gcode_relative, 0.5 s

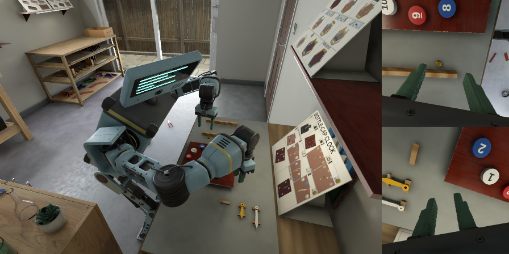R 574 -179 950, -1 -1 -100, -53 85 0, 28. L 379 132 965, -1 0 -100, -98 19 1, 60. Base. Camera 526 -755 1606, -21 78 -59, 97 24 -3

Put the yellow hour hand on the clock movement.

T1 G91 G1 X22.5 Y-69.5 Z-27.6 A0.3 B0.5 C47.9 S28.0
T2 G91 G1 X7.0 Y26.3 Z-11.2
